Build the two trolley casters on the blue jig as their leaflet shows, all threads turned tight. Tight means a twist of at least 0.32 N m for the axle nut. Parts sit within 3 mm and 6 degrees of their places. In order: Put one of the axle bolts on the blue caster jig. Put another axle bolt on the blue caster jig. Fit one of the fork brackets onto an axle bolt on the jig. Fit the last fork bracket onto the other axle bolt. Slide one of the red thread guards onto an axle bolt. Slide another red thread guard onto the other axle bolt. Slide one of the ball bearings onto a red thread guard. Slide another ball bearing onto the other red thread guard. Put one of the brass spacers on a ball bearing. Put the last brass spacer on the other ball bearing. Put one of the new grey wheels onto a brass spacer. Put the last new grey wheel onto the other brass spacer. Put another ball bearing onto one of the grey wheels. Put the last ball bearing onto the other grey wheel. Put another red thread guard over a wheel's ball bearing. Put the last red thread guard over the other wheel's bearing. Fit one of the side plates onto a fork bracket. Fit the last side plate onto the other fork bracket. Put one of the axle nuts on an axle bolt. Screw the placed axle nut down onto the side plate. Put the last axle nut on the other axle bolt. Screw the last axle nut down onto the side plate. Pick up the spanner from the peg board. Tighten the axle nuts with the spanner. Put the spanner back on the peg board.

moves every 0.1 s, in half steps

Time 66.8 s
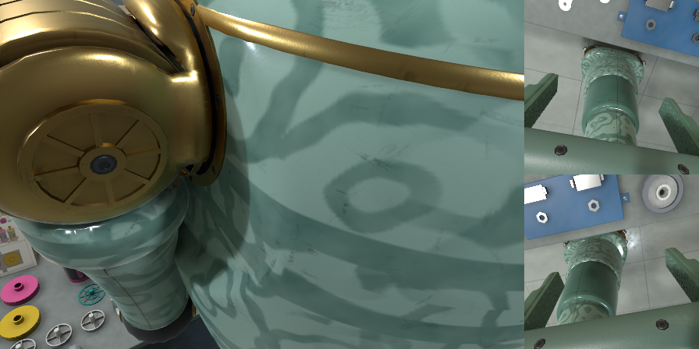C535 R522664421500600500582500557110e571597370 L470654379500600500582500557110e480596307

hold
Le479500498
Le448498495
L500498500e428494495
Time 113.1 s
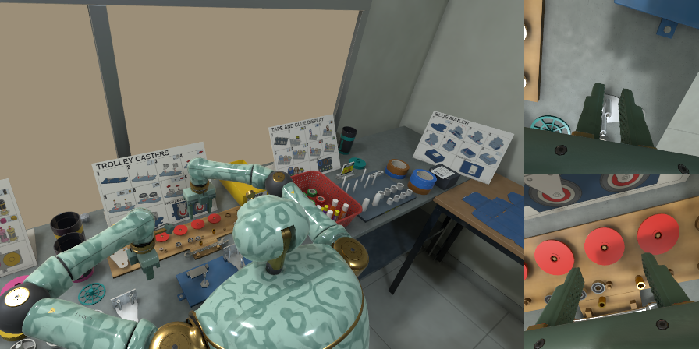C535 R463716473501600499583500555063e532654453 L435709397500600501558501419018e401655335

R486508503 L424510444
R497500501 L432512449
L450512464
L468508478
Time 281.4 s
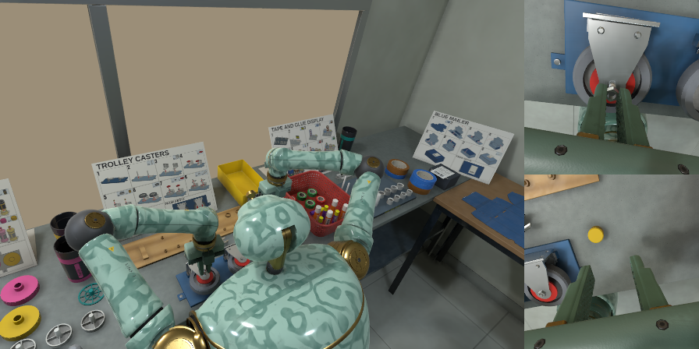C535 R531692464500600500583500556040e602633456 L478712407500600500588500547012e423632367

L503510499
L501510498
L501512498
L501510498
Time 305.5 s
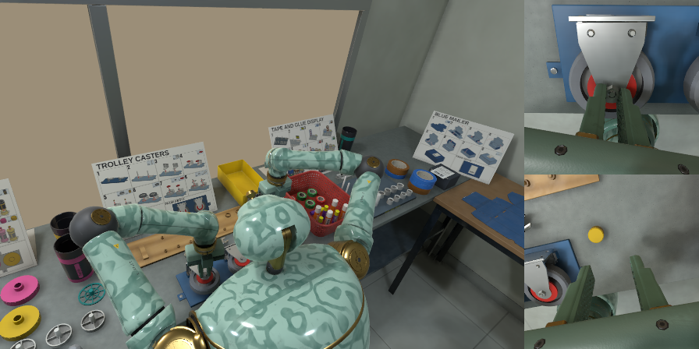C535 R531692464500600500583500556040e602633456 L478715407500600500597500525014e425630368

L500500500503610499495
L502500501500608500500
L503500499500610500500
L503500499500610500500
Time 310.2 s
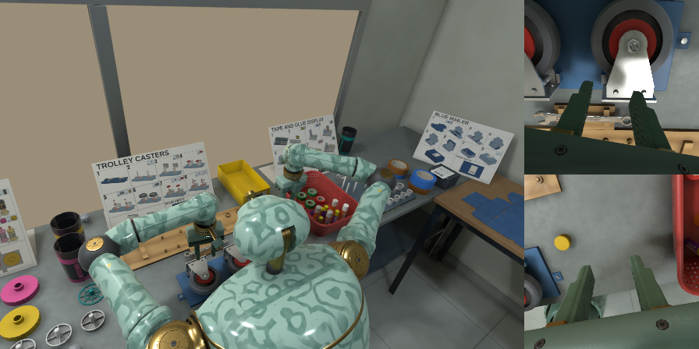C535 R545692474500600500583500556040e615642454 L477708420501600500410501457040e420660375

L497500533501434503500
L497500533501436503500
L497500533500436500500
L496500531500434500500
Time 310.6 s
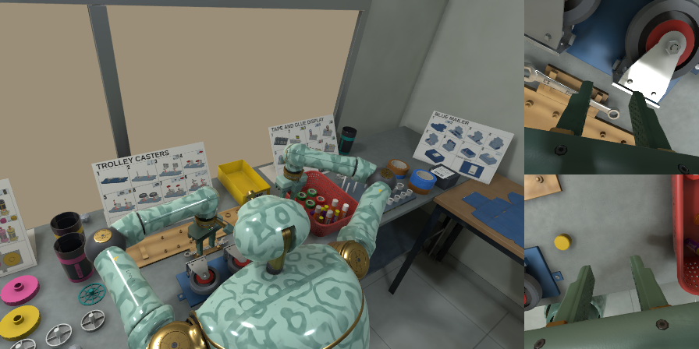C535 R545692474500600500583500556040e615642454 L476709428500600500442500419040e423656378

L496500531502434501500
L497500533502434501500
L497500533500436500500
L497500533500436500500
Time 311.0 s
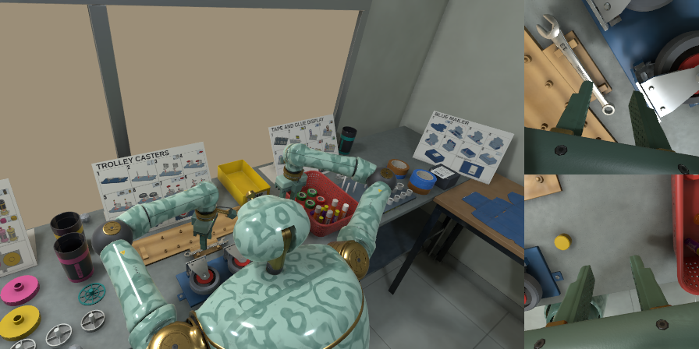C535 R545692474500600500583500556040e615642454 L475709435500600500488500401040e427651381

L497500532500436500500
L497500527500434500500
L498500525502436501500
L497506523501446503500
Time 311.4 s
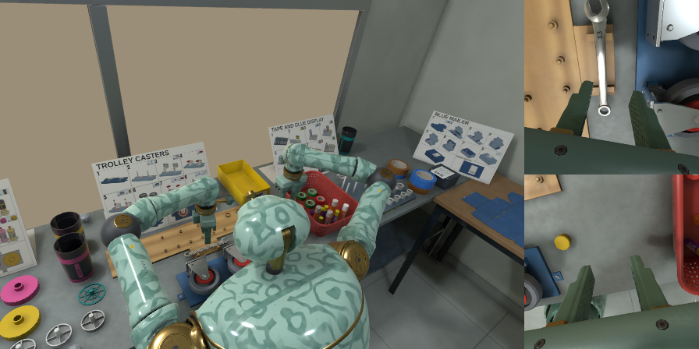C535 R545692474500600500583500556040e615642454 L474709442500600500537500407040e432648383

L498512521499458502500
L500524515500476500500
L499534508
L498522504
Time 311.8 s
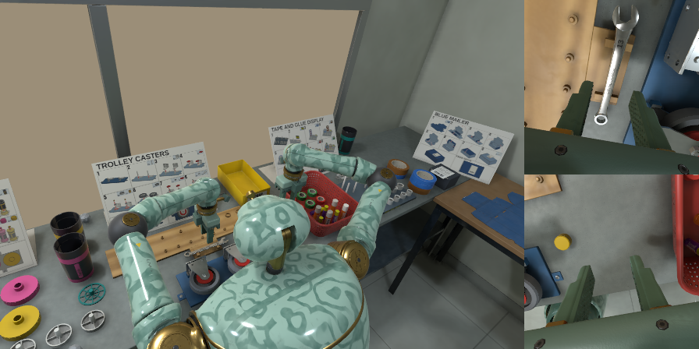C535 R545692474500600500583500556040e615642454 L474715445500600499555500416040e434649385

L500506500
hold
hold
hold
hold
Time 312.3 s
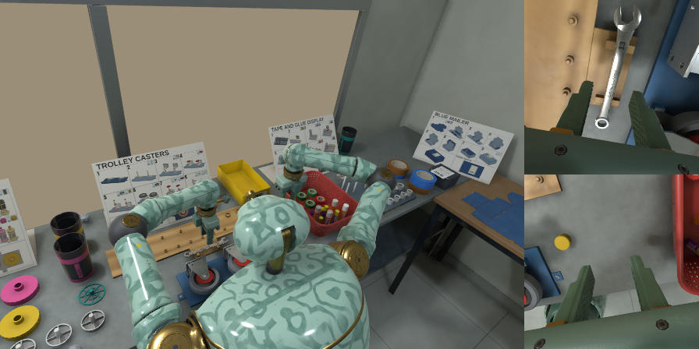C535 R545692474500600500583500556040e615642454 L474715446500600500554500416040e434650386

L502516496500500500484
L500532496
L500540496
L500540496
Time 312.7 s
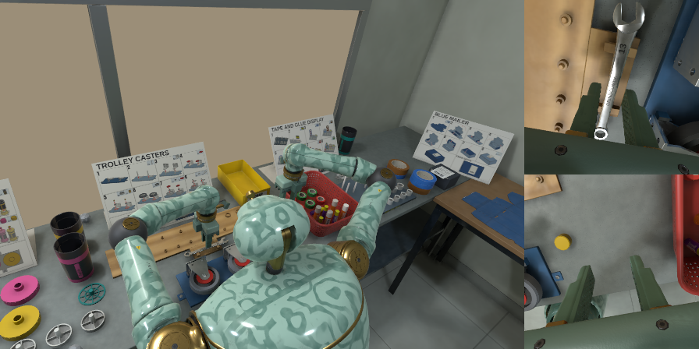C535 R545692474500600500583500556040e615642454 L474722445500600499554500416024e434654386

L502536496
L501532498
L500518500
hold
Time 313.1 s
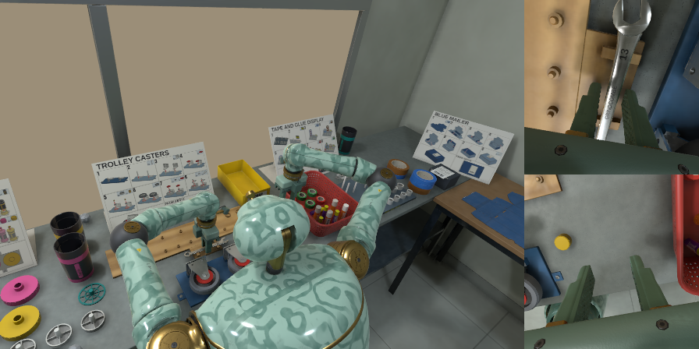C535 R545692474500600500583500556040e615642454 L474728445500600500554500416024e434658387

hold
L501498498500500500476
hold
hold
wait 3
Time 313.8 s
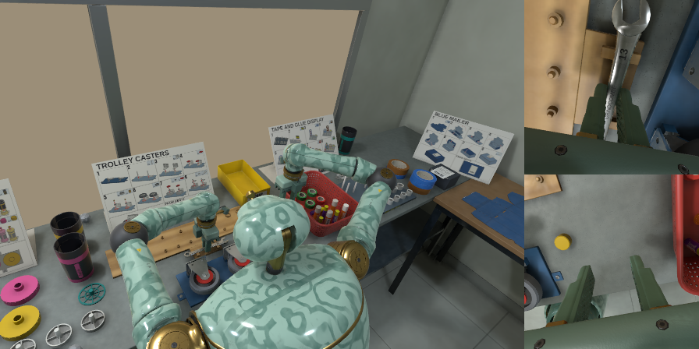C535 R545692474500600500583500556040e615642454 L474728445500600499554500416013e433658387

L500478500
L500456500
L501430498
L503416493
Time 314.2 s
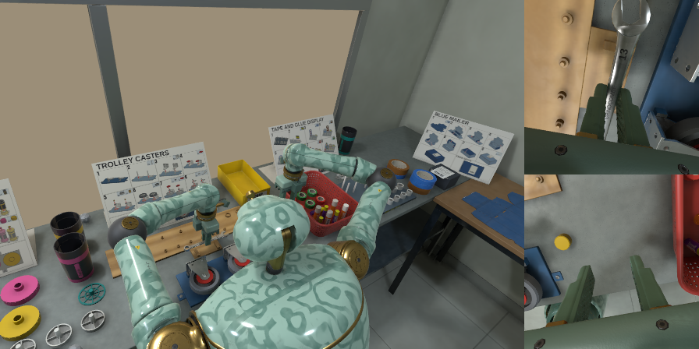C535 R545692474500600500583500556040e615642454 L474717445500600500554500416013e433653386

L519432467499492502500
L536460435496484505500
L545482415493480506500e504448484
L550494408492480508500e511446485
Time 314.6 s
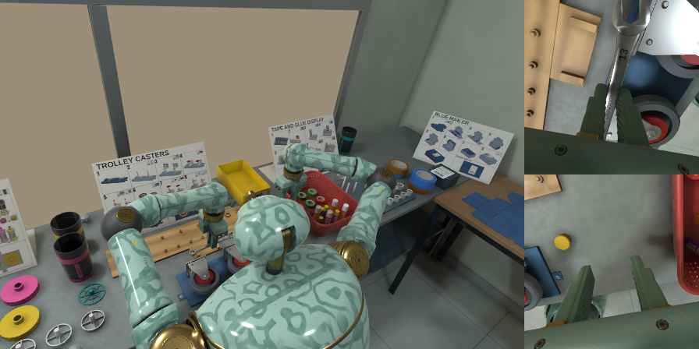C535 R545692474500600500583501556040e615642454 L481709431496600497564500423013e433641382

L551498406492478508500
L551498406491478505500
L543500419491480505500
L534502436494482504500
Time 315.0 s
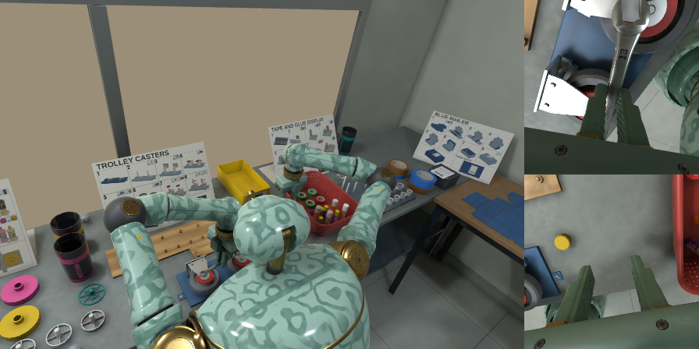C535 R545692474500600500583500556040e615641454 L491709413492599492575500434013e437631380

L524510458497490503500
L515518476
L507514490
hold
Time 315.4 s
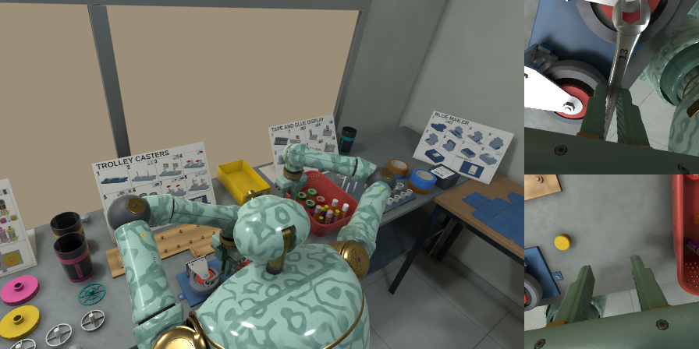C535 R545692474500600500583500556040e615641454 L494712408492599491577500436013e440630381

hold
hold
L501510498
L501518498
L504512502
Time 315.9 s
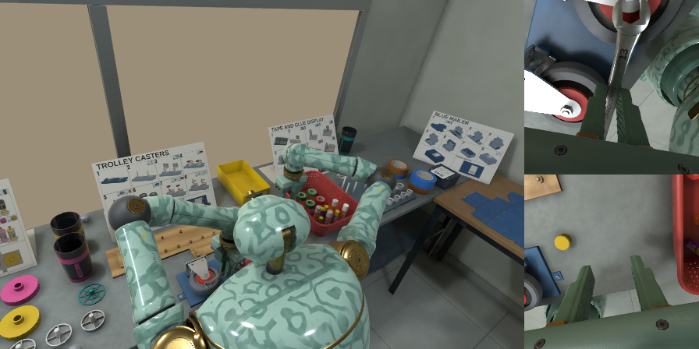C535 R545692474500600500583500556040e615641454 L494714408492599491577500436013e440632382

L505502504
L499500508500504500500
L491500511500508500500
L487500516500518500500
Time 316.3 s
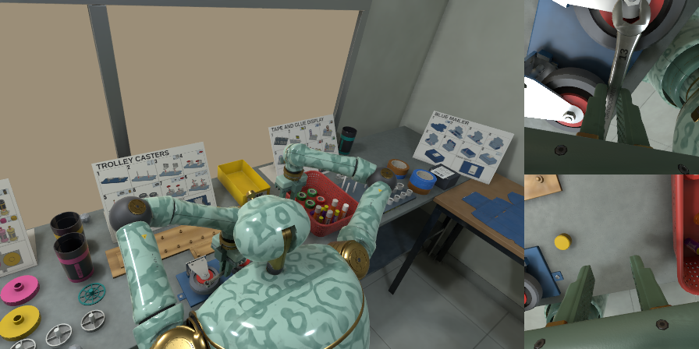C535 R545692474500600500583500556040e615641454 L494715410492599491574500433013e439633382

L483500519500526500500
L484500522500532500500
L485500524502532501500
L487500525502532501500
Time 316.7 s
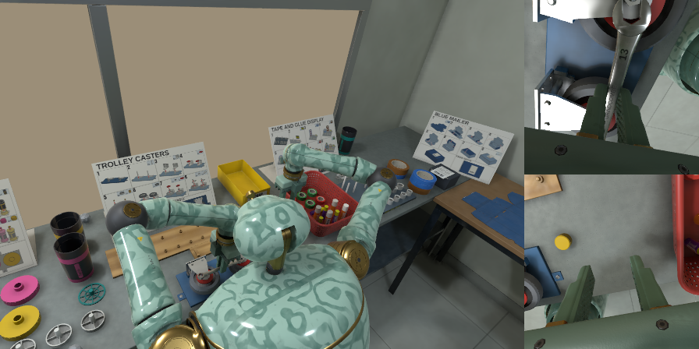C535 R545692474500600500583500556040e615641454 L490715414490599492557499418013e437637382

L492500525502530501500
L498500519502520501500
L504500510
L509498504
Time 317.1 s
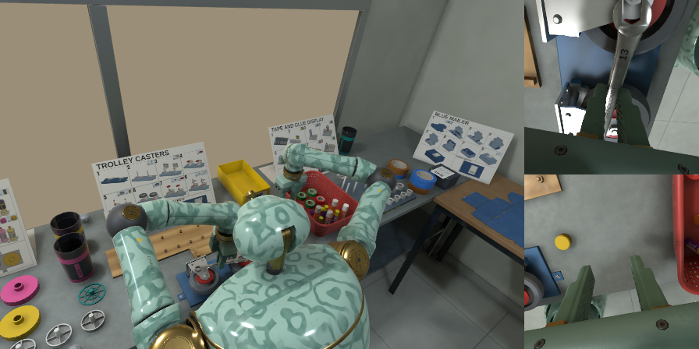C535 R545692474500600500583500556040e615641454 L489715417489599494543500410013e436639383

hold
L506500502
hold
hold
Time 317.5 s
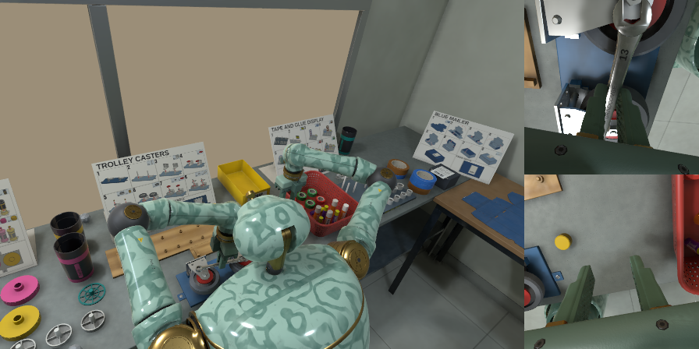C535 R545692473500600500583500556040e615641454 L490715417489599495543500410013e437639384

L499500497
L493500491500496500500
L494498478500484500500
L501498468499470502500
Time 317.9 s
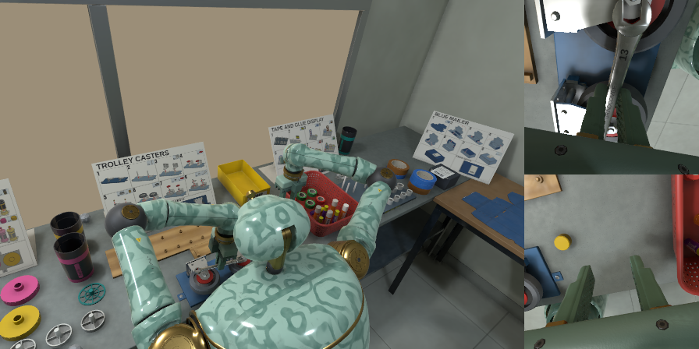C535 R545692474500600500583500556040e615641454 L489715415489599494548500412013e436638382

L510498467499464502500
L516498472500464500500
L523500477500464500500
L528500481498466499500
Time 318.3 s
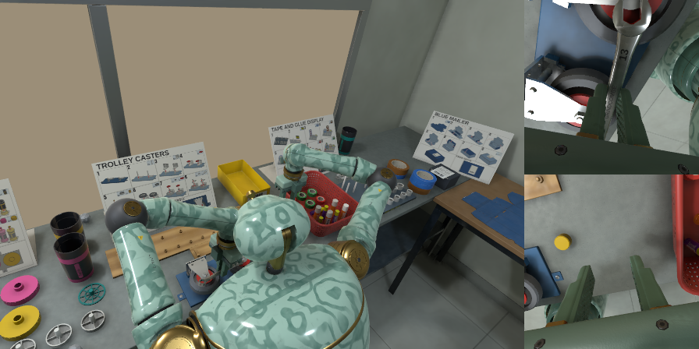C535 R545692474500600500583500556040e615641454 L492715409491599492570501429013e438633381

L523500492498478499500
L512498503
L498498510500504500500
L490500513500510500500
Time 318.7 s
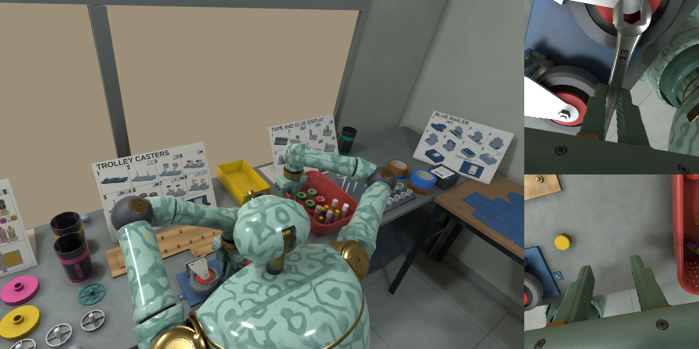C535 R545692474500600500583500556040e615641454 L495715409492599490576500435013e440632382

L486500518502518501500
L483500519502528501500
L485500520500532500500
L484500522500534500500
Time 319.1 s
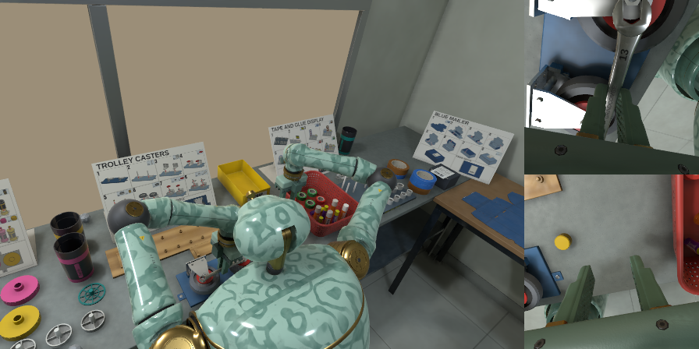C535 R545692474500600500583500556040e615641454 L491715413491599492562499422013e438636383

L488500523502534501500
L491500522502530501500
L498500514502518501500
L503500508
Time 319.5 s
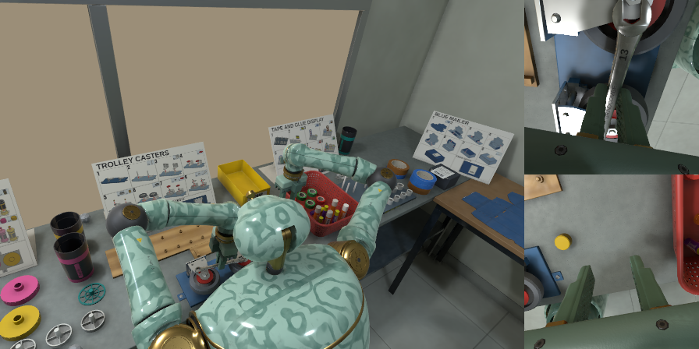C535 R545692474500600500583500556040e615641454 L489715417489599494544499410013e436639383

L507500505
L507500505
hold
hold
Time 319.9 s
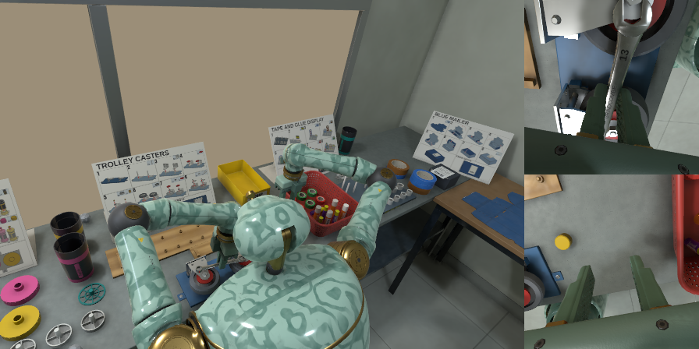C535 R545692473500600500583500556040e615641454 L490715417489599494544500410013e437639384

hold
L497500497500498500500
L493500491500496500500
L494500478500484500500
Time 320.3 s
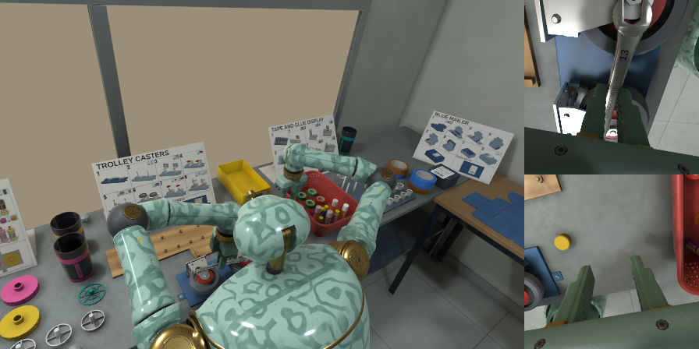C535 R545692474500600500583500556040e615641454 L489715417489599494545500410013e436639383

L501498468500470500500
L510498467500464500500
L515498474499464502500
L521498481499464502500
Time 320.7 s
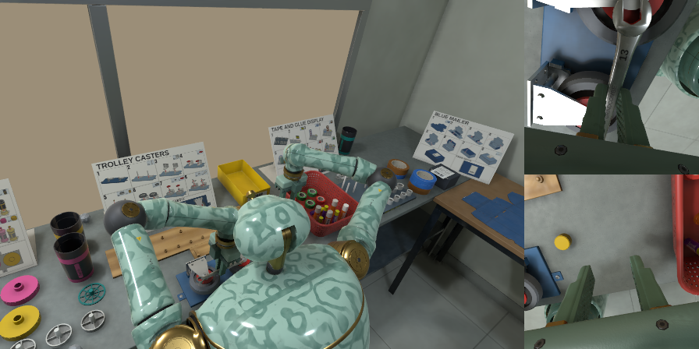C535 R545692474500600500583500556040e615641454 L491715410490599492565500424013e437635381

L523500486500466500500
L518500493501478498500
L510500502
L501498509500504500500
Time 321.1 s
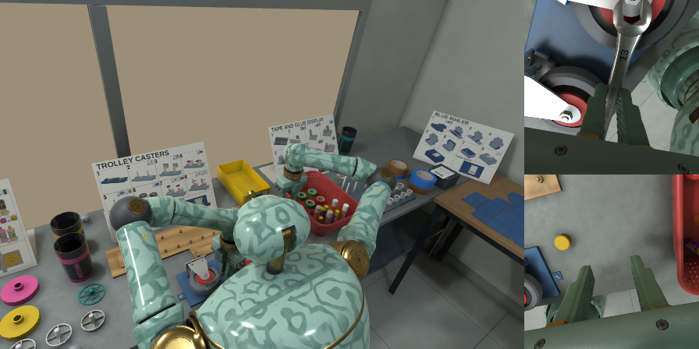C535 R545692474500600500583500556040e615641454 L494716409492599491577500436013e440633382

L490498513500510500500
L484500517500518500500
L482500521500526500500
L483500523502530501500
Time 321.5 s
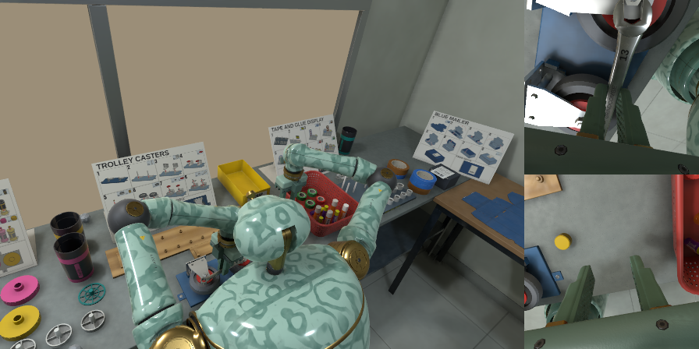C535 R545692473500600500583500556040e615641454 L492715412492599491566499425013e438635382

L483500523502530501500
L485498524502532501500
L489500526504530502500
L498500519504518502500
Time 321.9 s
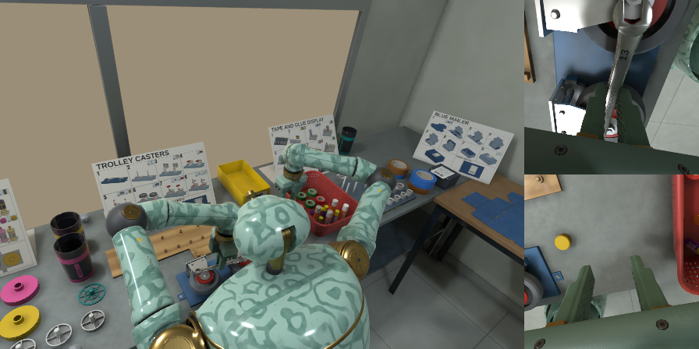C535 R545692474500600500583500556040e615641454 L489715417490599494546499411013e436639383

L504498510
L508498506
L510500502
hold
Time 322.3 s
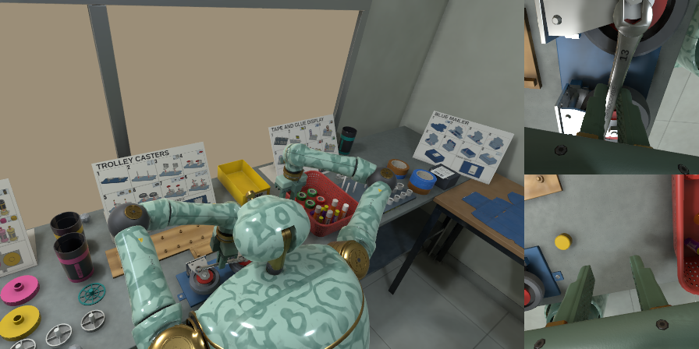C535 R545692473500600500583500556040e615641454 L490715417489599495544500410013e437639384

hold
hold
L497500497
L491500490500496500500
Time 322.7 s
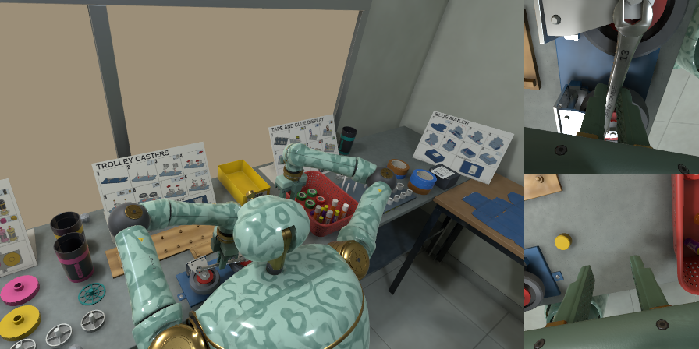C535 R545692474500600500583500556040e615641454 L490715417489599495544500410013e437639384

L492500477500484500500
L500498470500470500500
L509498469500464500500
L516498472498464499500
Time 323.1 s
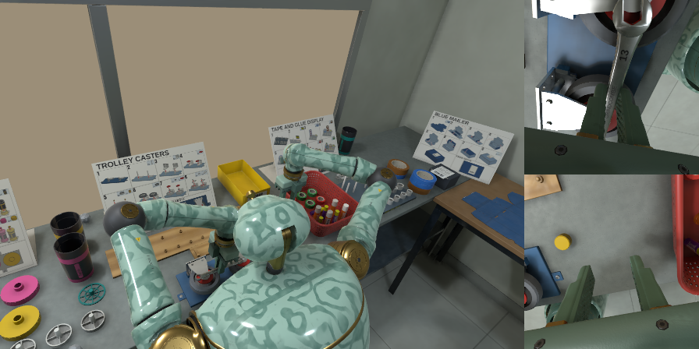C535 R545692474500600500583500556040e615641454 L490716412490599493560500420013e436636381

L525498478498464499500
L529498484499466502500
L522498494500480500500
L512498503
